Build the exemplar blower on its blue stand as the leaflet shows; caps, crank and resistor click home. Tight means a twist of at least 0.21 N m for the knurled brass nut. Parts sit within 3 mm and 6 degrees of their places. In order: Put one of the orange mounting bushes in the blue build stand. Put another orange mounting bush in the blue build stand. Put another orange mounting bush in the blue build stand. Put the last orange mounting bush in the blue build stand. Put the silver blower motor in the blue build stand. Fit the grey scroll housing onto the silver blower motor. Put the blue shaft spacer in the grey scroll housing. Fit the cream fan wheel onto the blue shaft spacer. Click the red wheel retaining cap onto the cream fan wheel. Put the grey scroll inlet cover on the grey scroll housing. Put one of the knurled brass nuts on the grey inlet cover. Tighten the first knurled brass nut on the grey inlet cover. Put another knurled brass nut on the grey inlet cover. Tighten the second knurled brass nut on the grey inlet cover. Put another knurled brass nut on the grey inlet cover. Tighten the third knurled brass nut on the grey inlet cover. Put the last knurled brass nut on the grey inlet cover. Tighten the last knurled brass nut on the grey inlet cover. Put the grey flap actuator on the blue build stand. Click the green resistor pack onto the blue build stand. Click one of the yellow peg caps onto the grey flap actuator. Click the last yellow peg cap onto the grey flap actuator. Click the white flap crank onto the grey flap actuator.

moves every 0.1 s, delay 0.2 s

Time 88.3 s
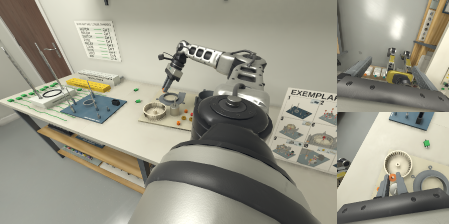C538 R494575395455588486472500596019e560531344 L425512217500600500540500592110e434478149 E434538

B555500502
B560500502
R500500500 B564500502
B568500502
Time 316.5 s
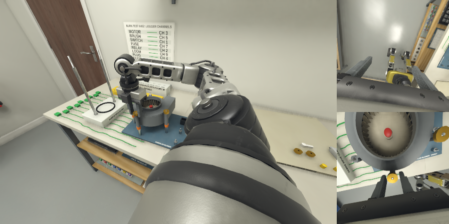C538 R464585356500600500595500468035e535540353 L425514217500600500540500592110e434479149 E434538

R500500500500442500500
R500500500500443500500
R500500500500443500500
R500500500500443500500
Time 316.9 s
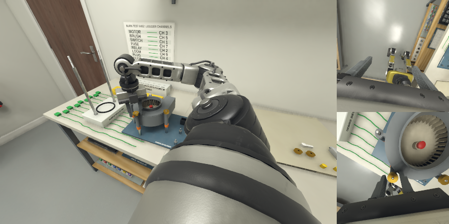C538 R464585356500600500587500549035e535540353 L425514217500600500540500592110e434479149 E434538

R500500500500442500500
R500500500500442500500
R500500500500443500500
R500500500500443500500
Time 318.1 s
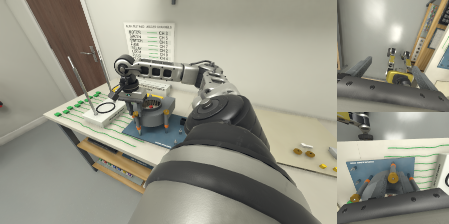C538 R464586356500600500401500512035e535540353 L425514217500600500540500592110e434479148 E434538

R500500500500442500500
R500500500500443500500
R500500500500443500500
R500500500500446500500
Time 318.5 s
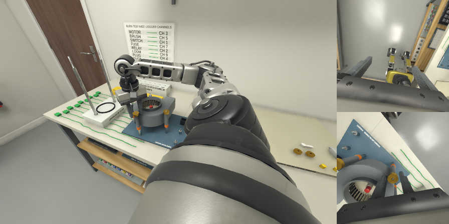C538 R464586356500600500425500434035e535540353 L425514217500600500540500592110e434479148 E434538

R500500500500466500500
R500500500500487500500
hold
hold
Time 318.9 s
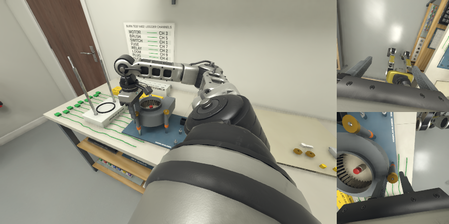C538 R464586356500600500476500403035e535540353 L425514217500600500540500592110e434479148 E434538

hold
hold
hold
R500501500
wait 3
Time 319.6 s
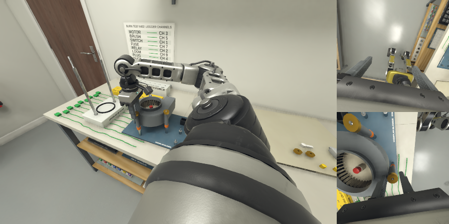C538 R464586356500600500478500403035e535540353 L425514217500600500540500592110e434479148 E434538

R500500500500519500465
R500500500500538500500
R500500500500550500500
R500500500500554500500
R500500500500557500500
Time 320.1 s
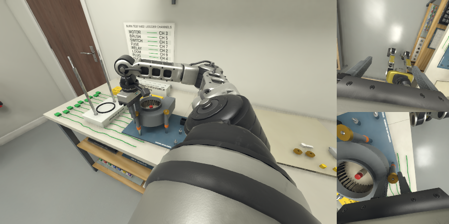C538 R464586356500600500453500412027e535540353 L425514217500600500540500592110e434479148 E434538

R500500500500557500500
R500500500500557500500
R500500500500558500500e502497500
R500500500500558500500
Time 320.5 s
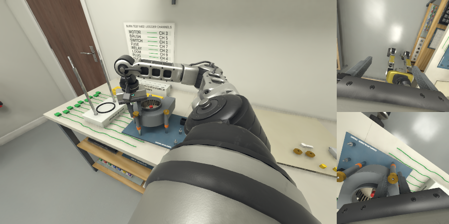C538 R464586356500600500404500473027e535541353 L425514217500600500540500592110e434479148 E434538

R501500500500557500500
R501500500500557500500
R501500500500558500500
R501500500500558500500
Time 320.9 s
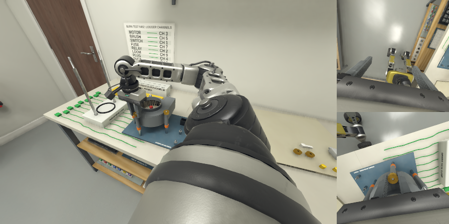C538 R464586356500600500411500545027e535541353 L425515217500600500540500592110e434479148 E434538

R501500500500557500500
R501499500500557500500
R501499500500558500500
R501499499500558500500
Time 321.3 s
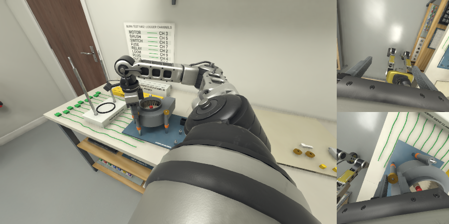C538 R464586356500600500483500599027e535541353 L425515217500600500540500592110e434479148 E434538

R501499499500557500500
R501499499500557500500
R501499499500557500500
R501499499500558500500
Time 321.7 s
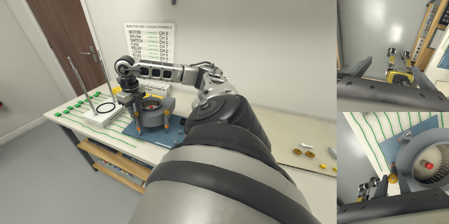C538 R463586356500600500562500578027e535541353 L425514217500600500540500592110e434479148 E434538

R501499499500558500500
R501499499499557500500
R501499499499557500500e499496501
R500499499500557500500
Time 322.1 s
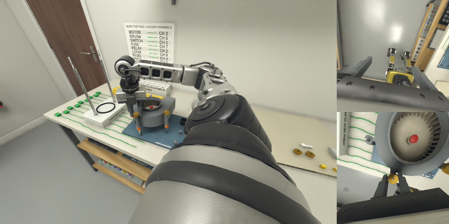C538 R464586356500600500600500506027e535542353 L425514217500600500540500592110e434479148 E434538

R500499499500558500500
R500499499500558500500
R500499499500553500500
R500499499500534500500
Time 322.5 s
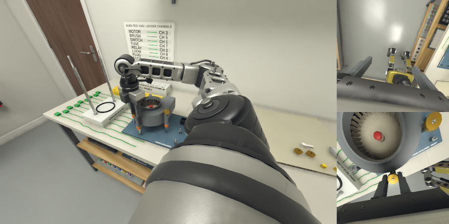C538 R464585356500600500578500438027e535540353 L425513217500600500540500592110e434478149 E434538

hold
hold
R500499499500500500500
hold
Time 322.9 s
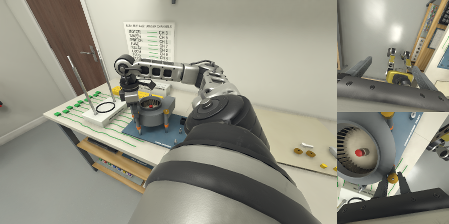C538 R464585356500600500528500404027e535540353 L425513217500600500540500592110e434478149 E434538

R500499499500497500510
R500499499500481500508
R500499500500464500500
R500500500500451500500
R500501500500446500500
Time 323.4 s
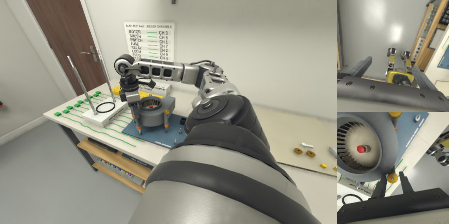C538 R464585356500600500538500407035e535540353 L425514217500600500540500592110e434479149 E434538

R500500500500443500500
R500500501500443500500
R500500500500443500500
R500500500500443500500
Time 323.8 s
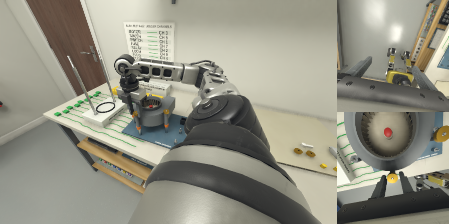C538 R464585356500600500595500468035e535540353 L425514217500600500540500592110e434479149 E434538

R500500500500442500500
R500500500500442500500
R500500500500443500500
R500500500500443500500
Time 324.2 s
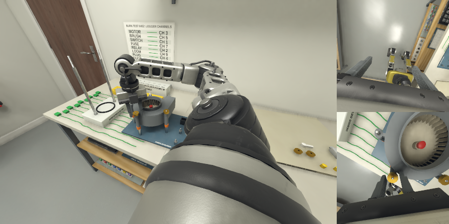C538 R464585356500600500587500549035e535540353 L425514217500600500540500592110e434479149 E434538

R500500500500442500500
R500500500500442500500
R500500500500443500500
R500500500500443500500
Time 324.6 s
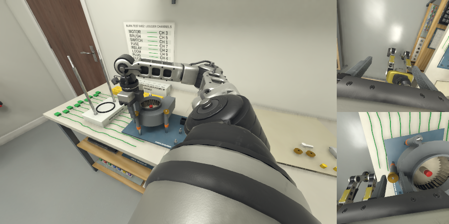C538 R464585356500600500521500598035e535540353 L425514217500600500540500592110e434479149 E434538

R500500500500443500500
R500500500500443500500
R500500500500442500500e501496500
R500500500500442500500
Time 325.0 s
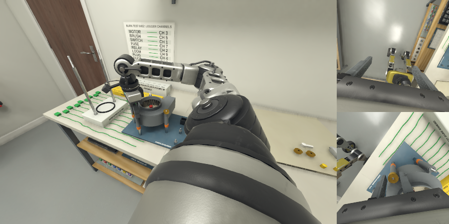C538 R464585356500600500442500582035e535540353 L425514217500600500540500592110e434478149 E434538

R500500500500443500500
R500501500499443500500
R500500500499443500500
R500500500500443500500
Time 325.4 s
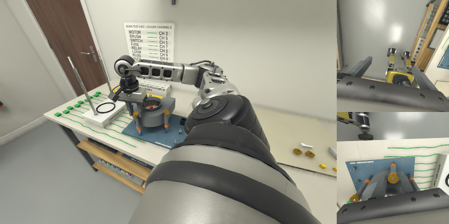C538 R464586356500600500401500511035e535540353 L425514217500600500540500592110e434479148 E434538

R500500500500442500500
R500500500500442500500
R500500500500443500500
R500500500500447500500
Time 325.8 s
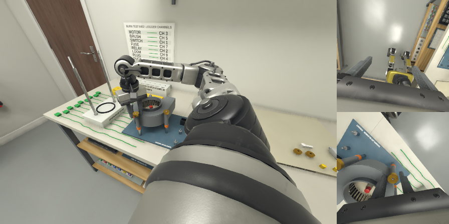C538 R464586356500600500425500434035e535540353 L425514217500600500540500592110e434479148 E434538

R500499500500466500500
R500500500500487500500
hold
R500500500500500500500
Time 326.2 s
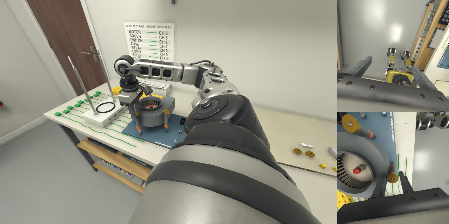C538 R464586356500600500477500403035e535540353 L425514217500600500540500592110e434479148 E434538

hold
R500500500500503500465
R500500500500518500500
R500500500500536500500
R500500500500549500500
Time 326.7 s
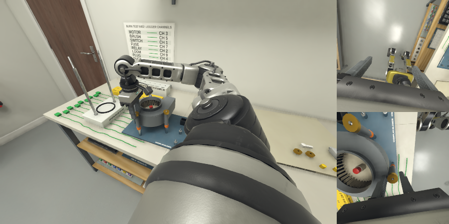C538 R464586356500600500477500403035e535540353 L425514217500600500540500592110e434479148 E434538

R500500500500555500500
R500500500500557500500
R500500500500557500500
R500500500500557500500
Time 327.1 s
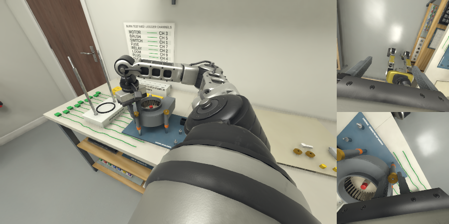C538 R464586356500600500423500437025e535541353 L425514217500600500540500592110e434479148 E434538

R500500500500558500500
R500500500500558500500
R501500500500557500500
R501499500500557500500
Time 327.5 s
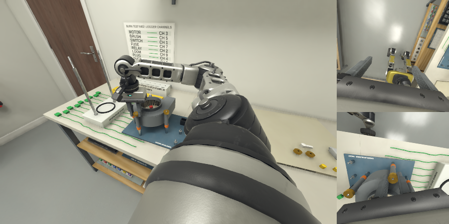C538 R464586356500600500400500504025e535541353 L425514217500600500540500592110e434479148 E434538

R501499500500558500500e502497500
R501499500500558499500
R501499500500557499500
R501499500500557500500
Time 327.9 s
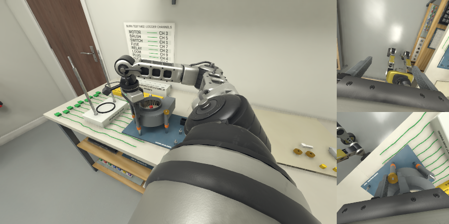C538 R464586356500600500445500583025e535541353 L425514217500600500540500592110e434479148 E434538

R501499500500558500500
R501499499500558500500
R501499499500557500500
R501499499500557500500
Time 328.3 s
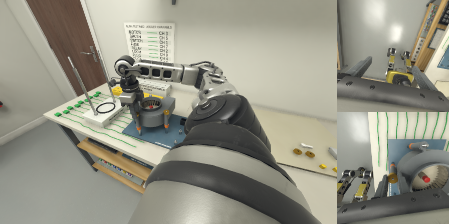C538 R463586356500600500525500597025e535541353 L425514217500600500540500592110e434479148 E434538

R501499499499557500500
R501499499499558500500
R501499499499558500500
R501499499500557500500
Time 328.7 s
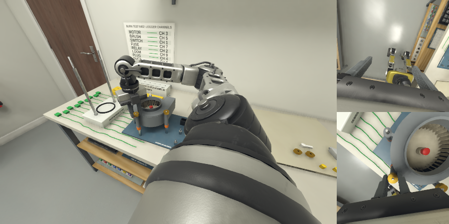C538 R464586356500600500589500546025e535541353 L425514217500600500540500592110e434479148 E434538

R501499499500557500500
R500499499500557500500e499496501
R500499499500558500500
R500499499499558500500
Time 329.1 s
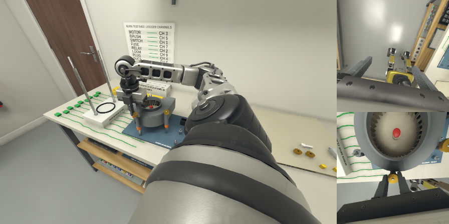C538 R464586356500600500594500465025e535542353 L425514217500600500540500592110e434479148 E434538

R500499499499553500500
R500499499500534500500
hold
hold
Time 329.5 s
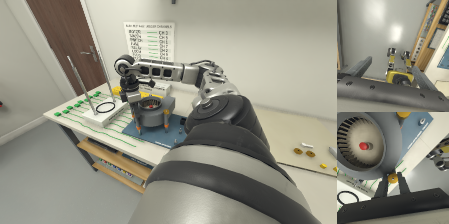C538 R464586356500600500539500408025e535540353 L425514217500600500540500592110e434479148 E434538

R500499499500500500500
hold
R500499499500497500510
R500499499500482500500
R500499500500464500500
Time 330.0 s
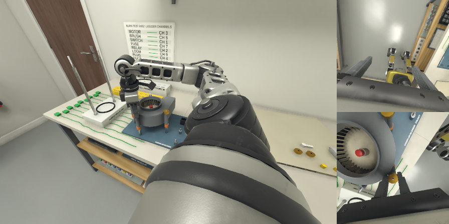C538 R464586356500600500528500404025e535540353 L425514217500600500540500592110e434479148 E434538

R500500501500451500500
R500500500500446500500
R500500500500444500500
R500500500500443500500
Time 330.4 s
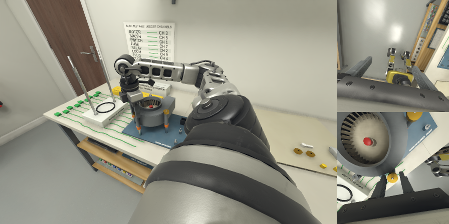C538 R464585356500600500567500426035e535540353 L425514217500600500540500592110e434479149 E434538

R500500500500442500500
R500500500500442500500
R500500500500443500500
R500500500500443500500
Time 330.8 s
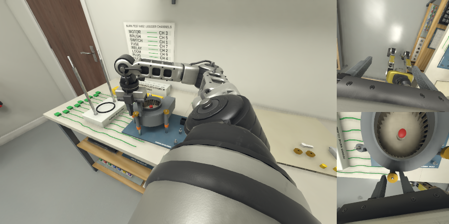C538 R464585356500600500600500499035e535540353 L425514217500600500540500592110e434479149 E434538

R500500500500443500500
R500500500500442500500
R500500500500442500500
R500500500500443500500
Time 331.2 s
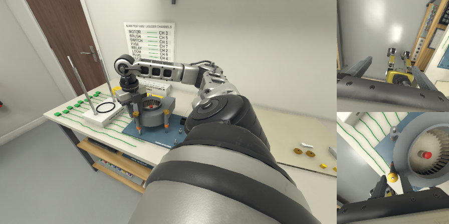C538 R464585356500600500575500566035e535540353 L425514217500600500540500592110e434479149 E434538

R500500500500443500500
R500500500500443500500
R500500500500442500500
R500500500500442500500
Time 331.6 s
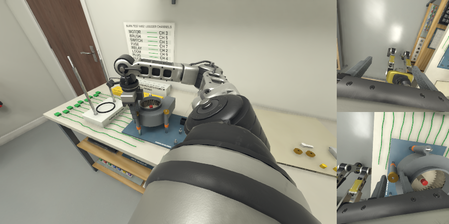C538 R464585356500600500491500600035e535540353 L425514217500600500540500592110e434479149 E434538

R500500500500443500500
R500500500500443500500
R500500500500443500500
R500500500499443500500
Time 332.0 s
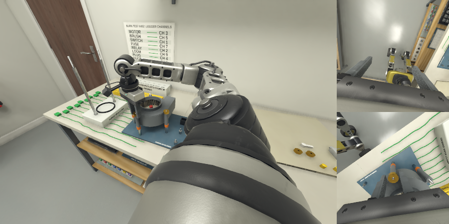C538 R464585356500600500426500567035e535540353 L425514217500600500540500592110e434479149 E434538

R500500500499442500500
R500500500500442500500e502497500
R500500500500443500500
R500500500500443500500
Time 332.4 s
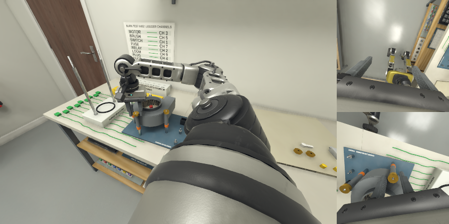C538 R464585356500600500402500480035e535540353 L425514217500600500540500592110e434479149 E434538

R500501500500443500500
R500500500500446500500
R500500500500466500500
R500500500500487500500
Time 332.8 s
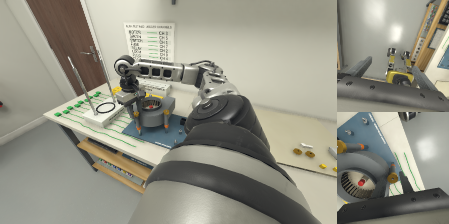C538 R464586356500600500440500420035e535540353 L425514217500600500540500592110e434479148 E434538

hold
hold
R500500500500500500492
hold
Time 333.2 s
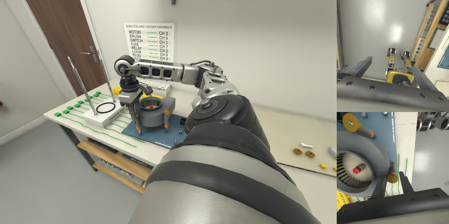C538 R464586356500600500477500403035e535540353 L425514217500600500540500592110e434479148 E434538

R500500500500500500492
hold
R500500500500502500492
R500500500500513500500
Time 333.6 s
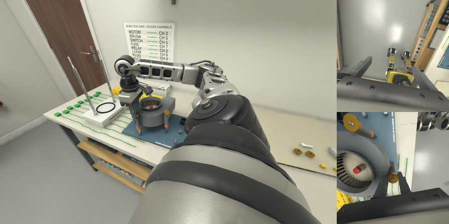C538 R464586356500600500477500403027e535540353 L425514217500600500540500592110e434479148 E434538

R500500500500527500500
R500500500500541500500
R500500500500551500500
R500500500500556500500
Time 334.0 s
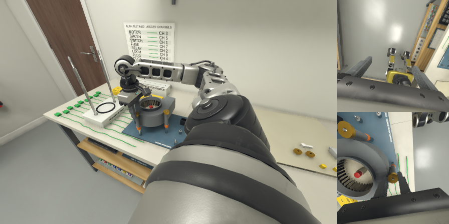C538 R464586356500600500459500409027e535540353 L425514217500600500540500592110e434479148 E434538

R500500500500558500500
R500500500500558500500
R500500500500557500500
R500500500500557500500
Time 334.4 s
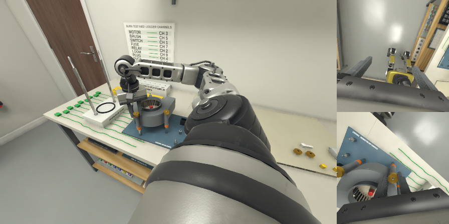C538 R464586356500600500411500454027e535541353 L425514217500600500540500592110e434479148 E434538

R500500500500558500500
R501500500500558500500
R501499500500557500500e501498500
R501499500500557500500
